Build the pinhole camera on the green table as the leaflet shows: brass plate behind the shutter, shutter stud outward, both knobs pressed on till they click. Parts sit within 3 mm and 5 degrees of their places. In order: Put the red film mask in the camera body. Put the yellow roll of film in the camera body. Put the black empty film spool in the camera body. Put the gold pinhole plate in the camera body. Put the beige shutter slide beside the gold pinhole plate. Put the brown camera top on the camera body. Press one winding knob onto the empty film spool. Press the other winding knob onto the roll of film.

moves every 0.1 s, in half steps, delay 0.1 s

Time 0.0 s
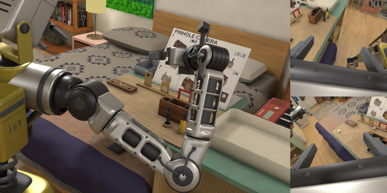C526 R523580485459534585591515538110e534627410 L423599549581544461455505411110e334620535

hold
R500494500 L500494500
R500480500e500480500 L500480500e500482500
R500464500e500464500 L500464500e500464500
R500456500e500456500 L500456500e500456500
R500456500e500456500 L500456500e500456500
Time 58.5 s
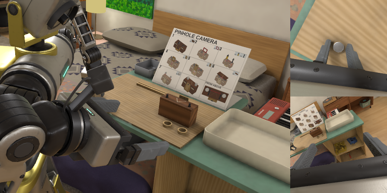C526 R503568363565534568567515428110e436615327 L459665583509595529596500471036e424548570

hold
L500500500500500500464
hold
hold
hold
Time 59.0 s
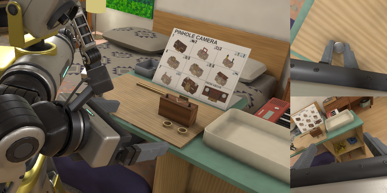C526 R503568363566534568567515428110e436615327 L459666583509595530596500471023e424548570

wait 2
L500472500
L504446498
L523446488500502500500
L552458479500504500500
L580464469499510503500e544480491
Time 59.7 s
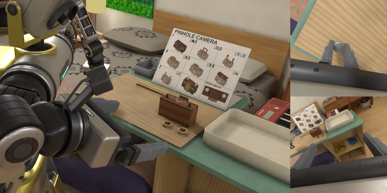C526 R502568363566534568567515427110e436615327 L461657582510595530596500470023e424540565

L601462461498516501500e552488496
L611464454500520500500e547500504
L615466455499522498500e544512512
L615468455499520498500e547520515
L615466455499520498500e552526516
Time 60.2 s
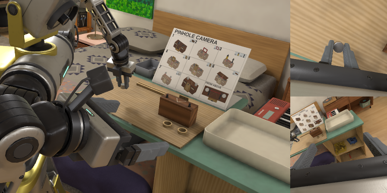C526 R502568363566534568567515427110e436615327 L491646570513595527589501455023e437539565

L615468455499520498500e560526510
L617470454499520498500e573518498
L617474454501520497500e582508484
L614478456501520497500e584502472
L594488461499514498500
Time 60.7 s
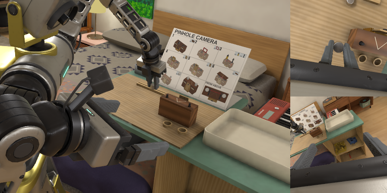C526 R503568363566534568567515427110e436615327 L522639557518595525580501440023e456544566

L568498472
L537506485
L514510497501502497500
L503508501
hold
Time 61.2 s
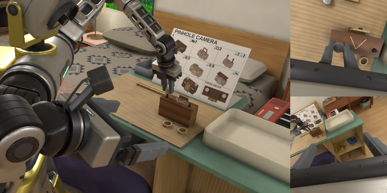C526 R503568363566534568567515427110e436615327 L535640552519595524577500436023e469545560

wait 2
L498502501
L498506501
L498510501
L500512500
L500512500
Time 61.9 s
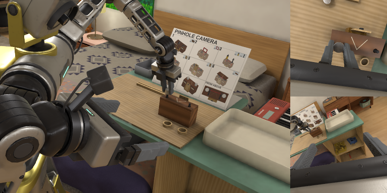C526 R503568363566534568567515428110e436615327 L534641552520595524577500436023e470545560

L500512500
L500512500
L500510500
L500510500
L500512500
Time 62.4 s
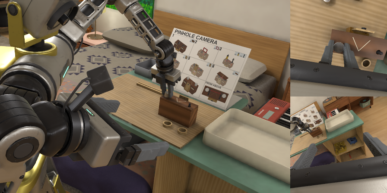C526 R503568363566534568567515427110e436615327 L534644552520595524577500436023e471547560

L498514501
L498518501498500501500
L497522503
L497526503
L496528502
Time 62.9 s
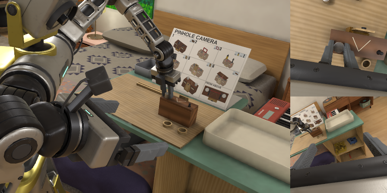C526 R502568363566533568567515428110e436615327 L535645552521595524576500435024e472547560

L501502502500500500500
L499502503498500501500
hold
hold
hold
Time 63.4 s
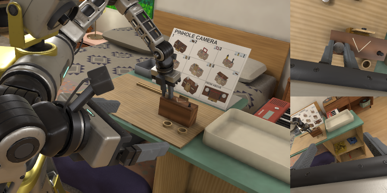C526 R503568363565534568567515428110e436615327 L535645553521595524576499435023e472547560

hold
L500500500500500500500
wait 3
L500500500500500500512
hold
L500498500
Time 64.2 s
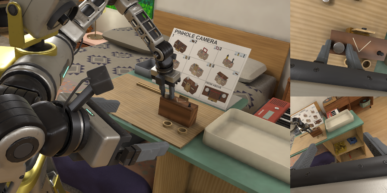C526 R503568363566534568567515428110e436615327 L535645553521595524576499435035e472547560

L498480501499500503500
L496462502499500503503
L504460520500498500500
L511474543502494499505
L519508572504488498500
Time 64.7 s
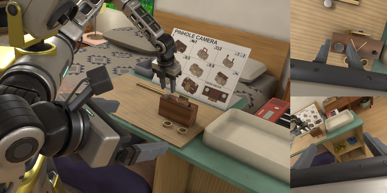C526 R502568363566534568567515428110e436615327 L535638556520595524577500436043e468545561

L524540596506482498503
L525562604506480498500
L525570598505482496500
L518566575505486496500
L512554549505490496500
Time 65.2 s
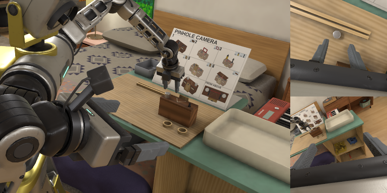C526 R503568363566534568567515427110e436615327 L541650578518594530586500448046e473555564

L508530525
L503510507
hold
hold
L501524497500500500493
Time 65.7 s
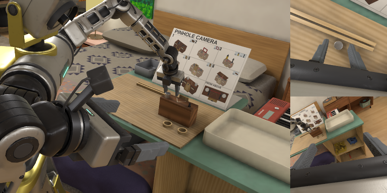C526 R502568363566534568567515428110e436615327 L542657585518593533588500452046e477560564

L503546497500500500490
L503544497
L502526499
L500512500
hold
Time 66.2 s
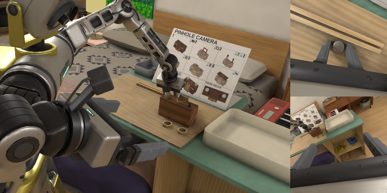C526 R503568363566534568567515427110e436615327 L543666585518593533588500452036e481565562

hold
L500500500500500500464
hold
hold
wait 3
L500472500
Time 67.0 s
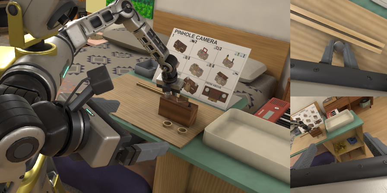C526 R503568363566534568567515428110e436615327 L543666584518593533588500452023e481565562

L501444497500502500500
L504422483498512501500
L508414462497526503500
L519414431497542503500
L526424405497552503500
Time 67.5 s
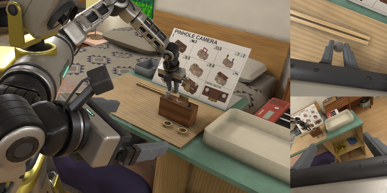C526 R503568363566534568567515428110e436615327 L544650580521593530583500444023e474557564

L532438388498556501500e492474490
L533452380499558498500e504482488
L533468376501558497500
L532484379501554497500
L524510406501540497500
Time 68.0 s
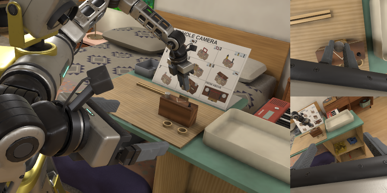C526 R502568363566534568567515428110e436615327 L552634550533593516543500410023e473549560

L516528439498522496500
L508530471499508498500
L503520490
hold
hold
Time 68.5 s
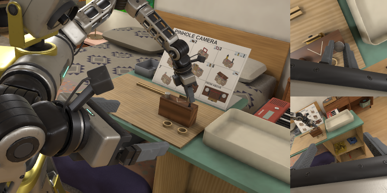C526 R503568363566534568567515427110e436615327 L556639535536593509524500403023e480549555

hold
hold
L500502500
L500506500
L501510502
L501510502
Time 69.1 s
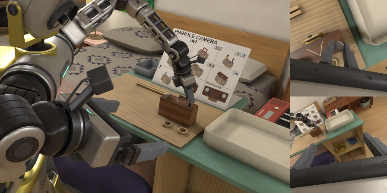C526 R503568363566534568567515428110e436615327 L556640535537593509524500403023e481550555

L500510500e500512506
L500512500
L500512500
L500510500
L498510501
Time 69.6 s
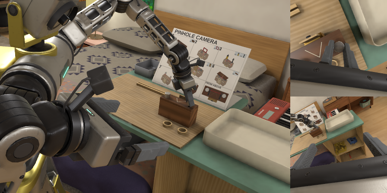C526 R503568363566534568567515428110e436615327 L556643536537593509524500403023e481552555

L498512501e501512508
L500512500
L500516500
L500520500
L496524502499500503500
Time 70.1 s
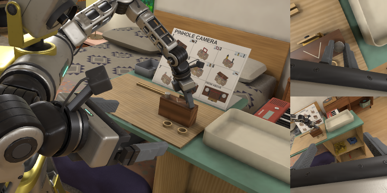C526 R502568363566533568567515428110e436615327 L556645535538592509524500403023e482554556

L497528503
L497532503
L503502501500500500500
L501502502499500503500
L501504502
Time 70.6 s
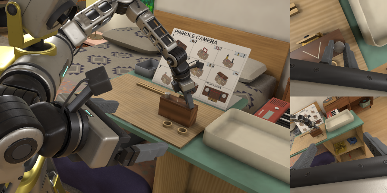C526 R503568363566534568567515427110e436615327 L556645535538592509524500403023e482554556

hold
hold
hold
L500500500500500500500
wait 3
L500500500500500500515
hold
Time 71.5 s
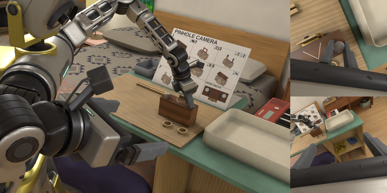C526 R503568363566534568567515428110e436615327 L556645535538592509524500403023e482554556

hold
L500488500501500502500
L498468501499500503506
L491450499
L481440497500500500507
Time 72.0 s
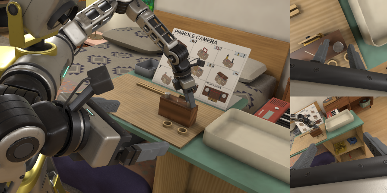C526 R503568363565534568567515428110e436615327 L556642536537593509524500403044e481552556

L467436492
L452436487501500502508
L437440485
L430448483500500500509
L436460485
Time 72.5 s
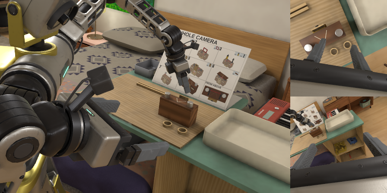C526 R503568363565534568567515428110e436615327 L546625533537593509524500403059e468544560

L447472487e457498517
L467486492
L488494496
hold
hold
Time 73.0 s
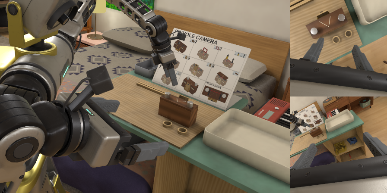C526 R502568363565534568567515428110e436615327 L534618530537592509524500403068e458543564

L500502500
hold
hold
hold
hold
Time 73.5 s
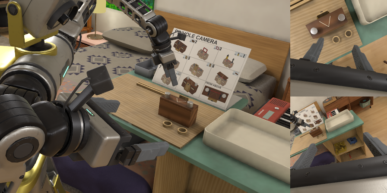C526 R503568363566534568567515428110e436615327 L534618530537593509524500403068e458543564

hold
hold
hold
hold
hold
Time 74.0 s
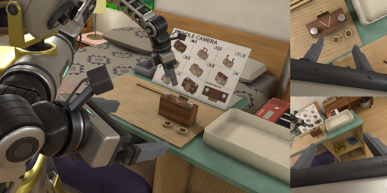C526 R503568363566534568567515428110e436615327 L534618530537593509524500403068e458543564

done
